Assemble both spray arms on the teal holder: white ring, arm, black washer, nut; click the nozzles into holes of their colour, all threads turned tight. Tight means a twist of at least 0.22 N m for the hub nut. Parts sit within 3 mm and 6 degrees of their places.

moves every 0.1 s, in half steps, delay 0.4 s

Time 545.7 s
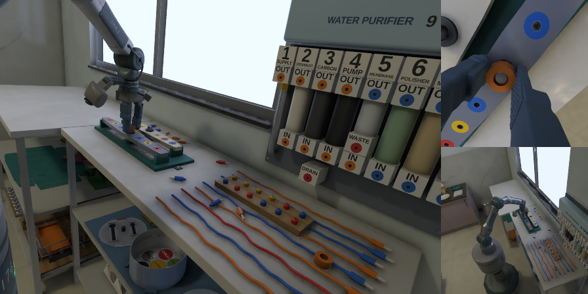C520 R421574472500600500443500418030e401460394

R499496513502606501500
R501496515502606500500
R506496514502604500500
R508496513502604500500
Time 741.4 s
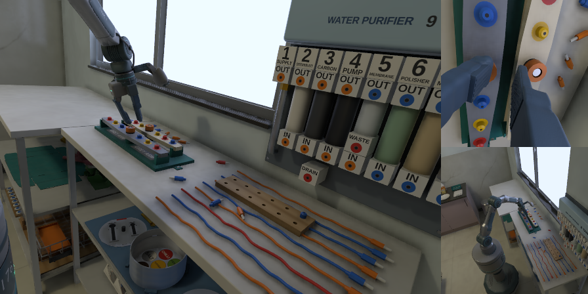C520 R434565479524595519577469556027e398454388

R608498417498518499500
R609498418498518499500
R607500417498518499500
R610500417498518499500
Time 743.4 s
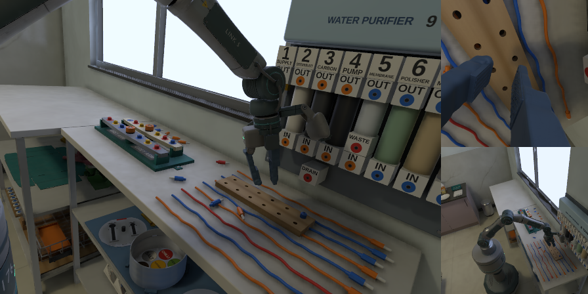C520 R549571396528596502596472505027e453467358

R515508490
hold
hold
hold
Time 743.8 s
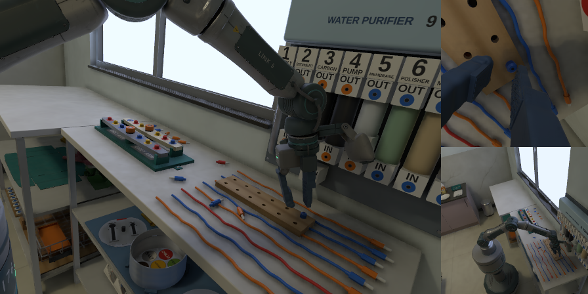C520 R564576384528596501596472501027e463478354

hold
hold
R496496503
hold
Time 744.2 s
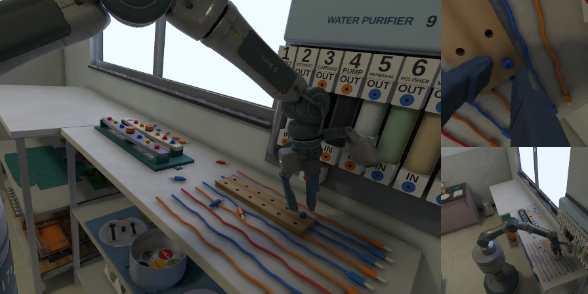C520 R565577384529596501596471500027e463478354

hold
R496498501
hold
R498498500500500500492
R504504501
R509510505
R507516505
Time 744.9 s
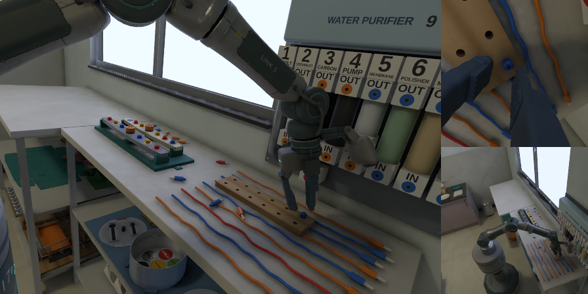C520 R564577385529596501596471500027e463478354

R500518502
R496524501
R498526500
R498518500
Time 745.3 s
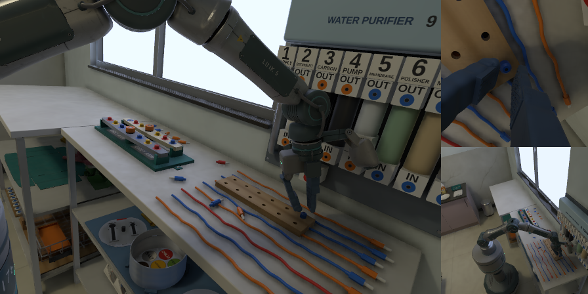C520 R566578385529596501596471500019e464480354

R498504498500500500488
hold
hold
hold
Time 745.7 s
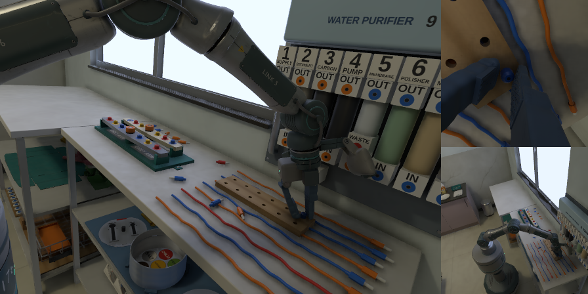C520 R566584385529596501596471500019e465483355

R496496501
R498480500
R494462503
R471446510
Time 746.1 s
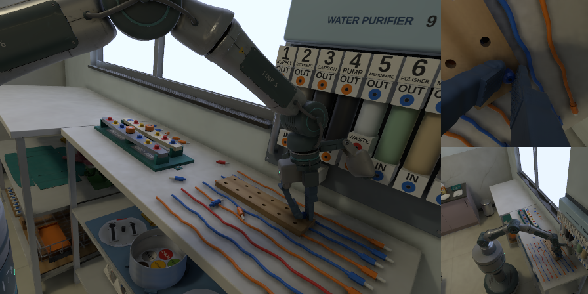C520 R566584385529596501596471500013e466483355

R443444522
R418448546498496498500
R402458565498494500500
R395468577500492500500
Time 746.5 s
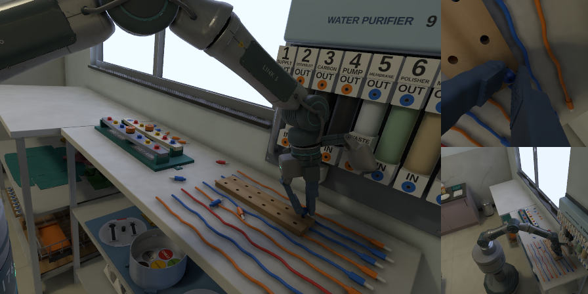C520 R564578386529596501596471500012e463479355

R393472580500490500500
R394476582500488500500
R395478582500486500500
R396482584500486500500
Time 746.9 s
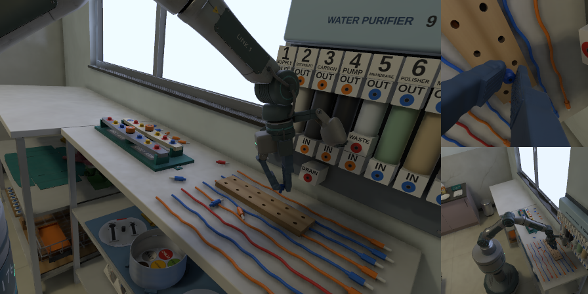C520 R548570396530595501595470503012e453468358

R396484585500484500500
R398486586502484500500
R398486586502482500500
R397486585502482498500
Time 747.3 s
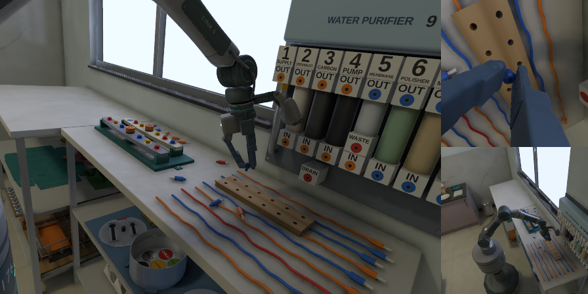C520 R524565415531595504594469513012e437456364

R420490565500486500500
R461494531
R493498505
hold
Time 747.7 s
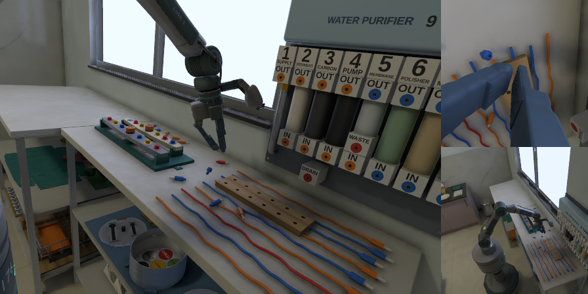C520 R505563431531595507592468523005e428453368

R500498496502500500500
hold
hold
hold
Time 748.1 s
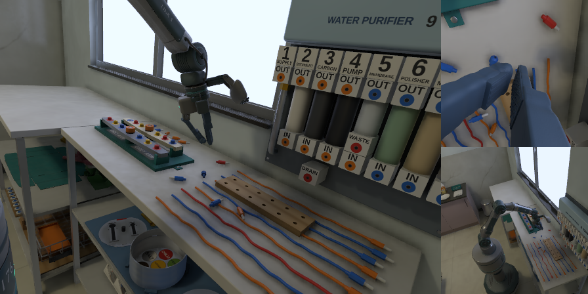C520 R497563437531595508591468527005e423452371

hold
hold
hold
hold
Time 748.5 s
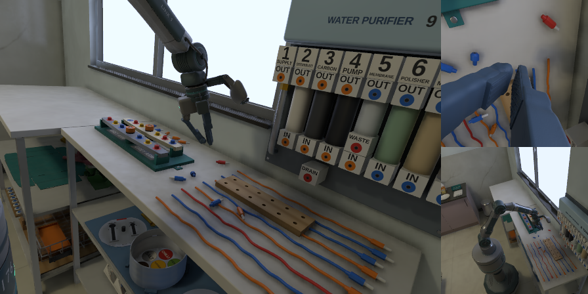C520 R497563437531595509591468527005e423452371

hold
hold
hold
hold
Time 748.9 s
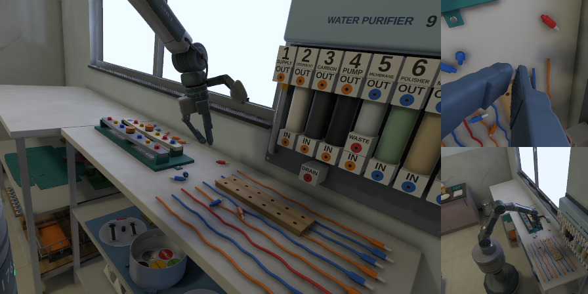C520 R498563437531595509591468527005e423452371

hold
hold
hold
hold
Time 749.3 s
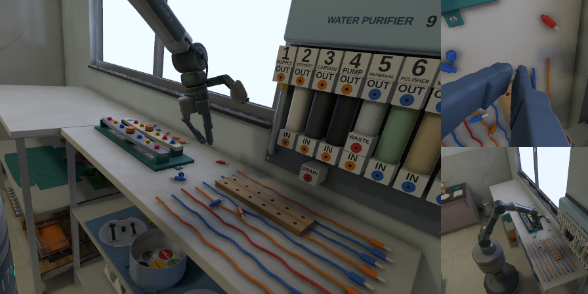C520 R498563437531595509591468527005e423452371

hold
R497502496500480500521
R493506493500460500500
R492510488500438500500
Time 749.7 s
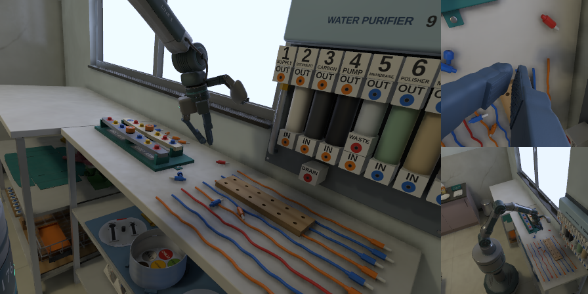C520 R498563437531595509591468527005e423452371

R490510489501426502500
R493512491501418503500
R492512493502416501500
R492512494500416500500
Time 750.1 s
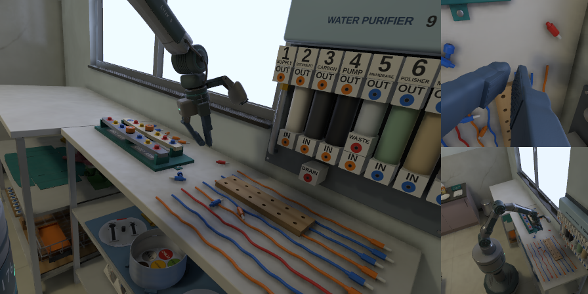C520 R497564437529595514584468544017e423451370

R490510493500416500500
R491510494501416502500
R490512494501416502500
R492510494500418500500
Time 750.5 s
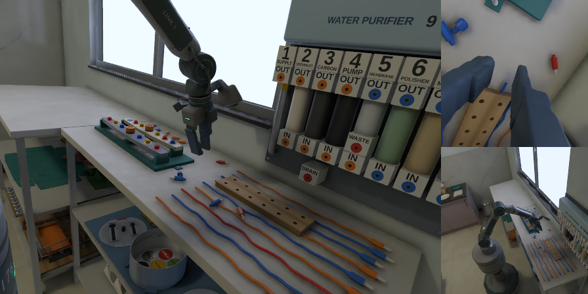C520 R495567435513595529540468586026e428451365

R491510493500418500500
R492510492500416500500
R493512491500416502500
R492512491499418502500
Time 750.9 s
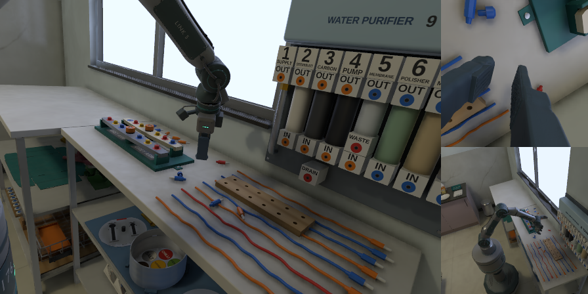C520 R494570434497595532492468594026e433454365

R493512492500418500500
R494512491498418499500
R497512492499418499500
R497512492500418500500
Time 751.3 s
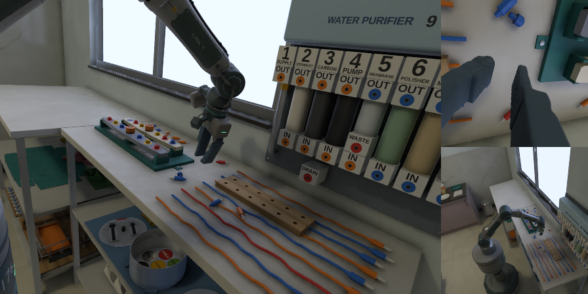C520 R492573433478595523435468569026e441463369

R498514492500418500500
R497516493500418500500
R498516492500422498500
R498514494500434498500
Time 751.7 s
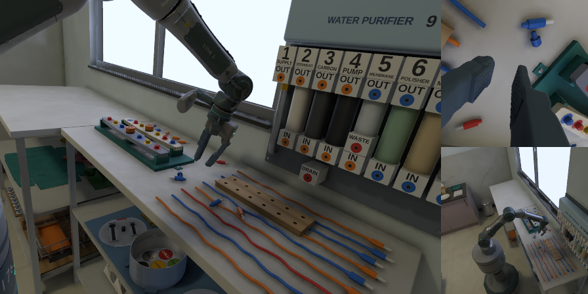C520 R492575432470595509409469527026e444468373

R498510496500452500500
R499506496500474500500
hold
hold
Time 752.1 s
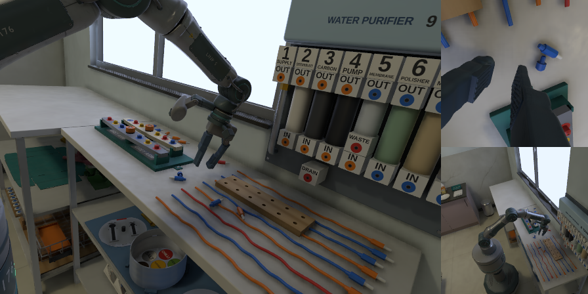C520 R492579431471595492409470472026e446475379

hold
R501498498
R483496495506504502500
R452492487517512507500
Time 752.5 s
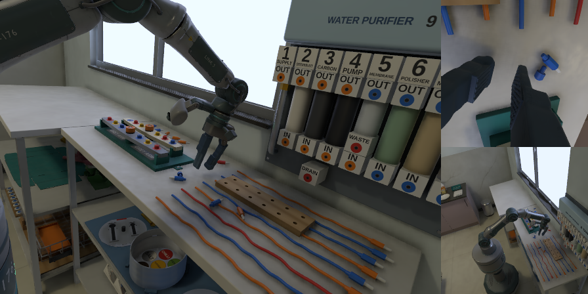C520 R491580430473595488415470457026e445476381

R428490482524518511500
R424496481526520511500
R444502485521516509500
R473500491
R494498497
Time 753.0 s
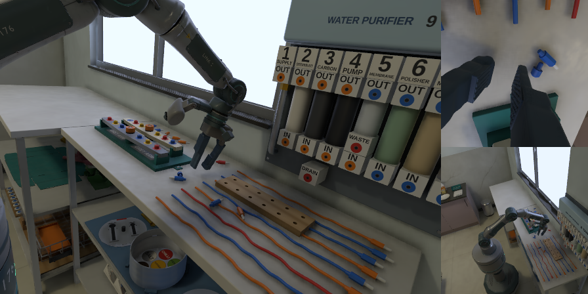C520 R485580429469595496413470460026e442469377

hold
hold
hold
hold
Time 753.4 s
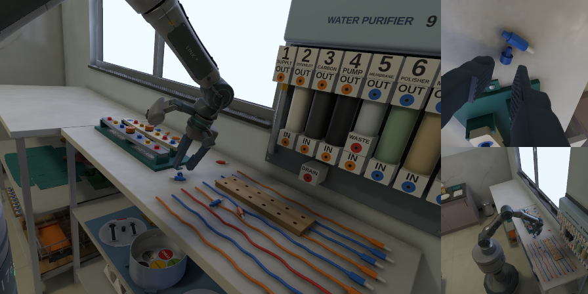C520 R476580427465593510411471465026e440463372

hold
R499498496
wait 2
R500496498
R500498498500500500494
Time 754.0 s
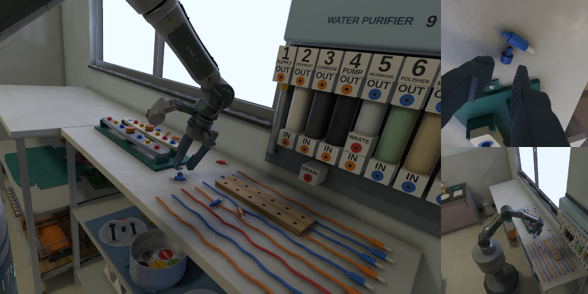C520 R476580427465593509411470464026e440464372

R498502500502496500500
R496506501502492500500
R496510501
R496514499
R498518498
R498518498
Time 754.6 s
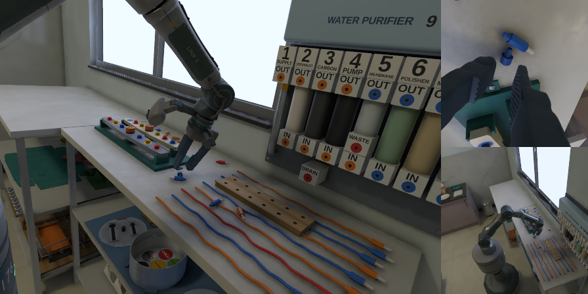C520 R476581427465593509412470463020e440464372

R498520498
R498518500
R498510500
R498504498500500500490
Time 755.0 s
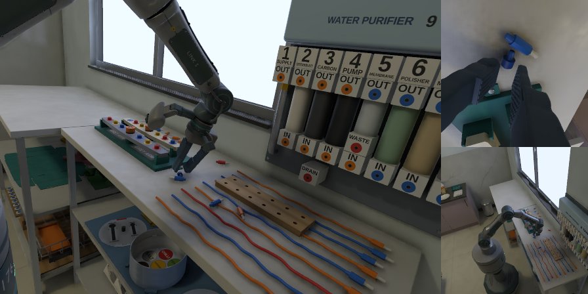C520 R476584427464593509413470461020e441465373

hold
hold
hold
hold
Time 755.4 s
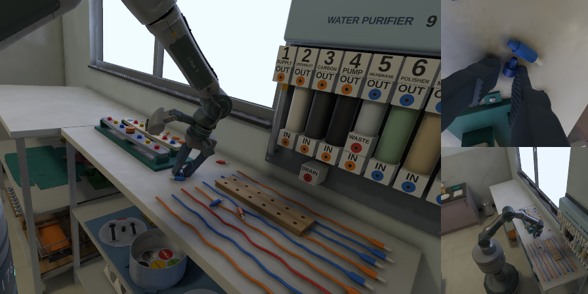C520 R476587427465593509413471461019e442467374

hold
R496502497500500500495
hold
hold
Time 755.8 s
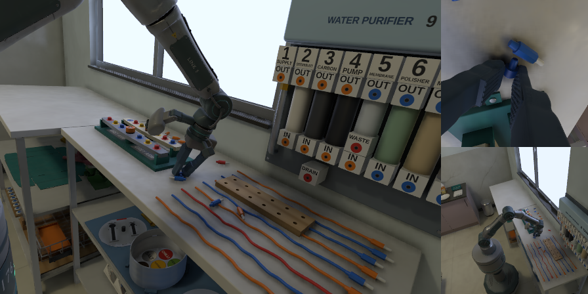C520 R476587427465593509413471461014e442467374

R496494499
R496484501
R497472504
R497464504
R498474502
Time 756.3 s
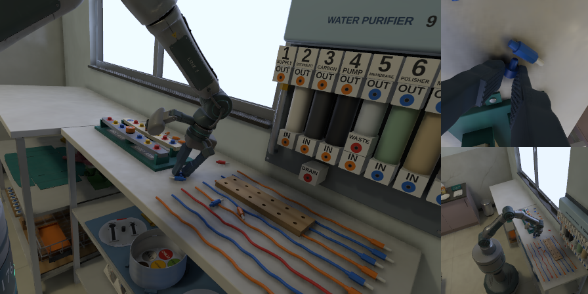C520 R476587427465593509413471461014e442467374

hold
hold
hold
R506494501500522500500
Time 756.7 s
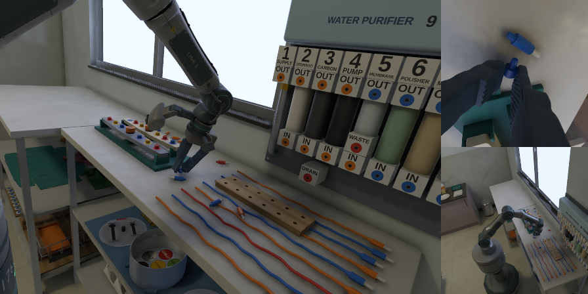C520 R476583428465593509413471461014e440465374

R513492506500544500500
R519492508502562498500
R522494511502572498500
R521492508502580500500
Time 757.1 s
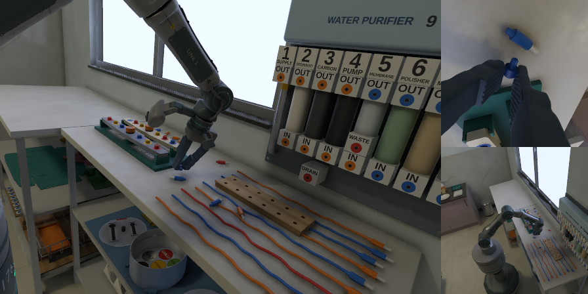C520 R476582428465593509413470461014e440465374

R518494508500580500500
R518494508500578500500
R518494508499578498500
R518494506500580497500
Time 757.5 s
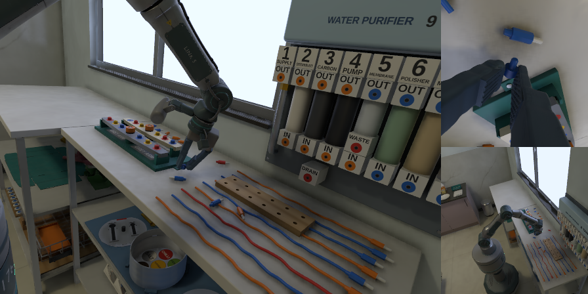C520 R480581430473593524405470506014e439461369

R517496505500580497500
R518496503500578500500
R519496503500578500500
R518496502501576498500
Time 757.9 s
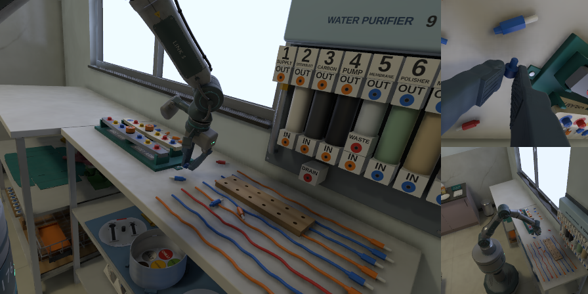C520 R484580432487593533420470552014e436457367

R516496503500572498500
R516496503500568498500
R514498501500564500500
R514500501500564500500
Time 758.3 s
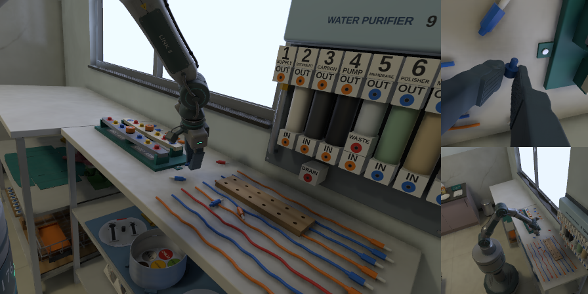C520 R488580433509594534467471590014e430453367

R515502502500566500500
R517502499499568498500
R515508498499566498500
R512512499499560498500
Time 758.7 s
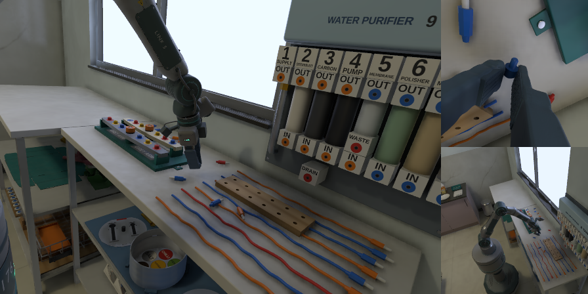C520 R491580434523594527507471596014e428453369

R506522497500540500500
R501528496
R498524496501504498500
R500512497
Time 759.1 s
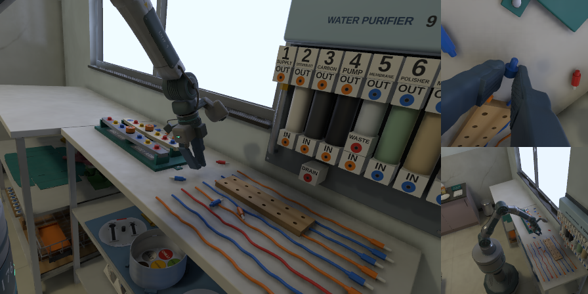C520 R495581434532594513549472582014e427456374

R498502499500500500500
hold
hold
R500498500500500500510
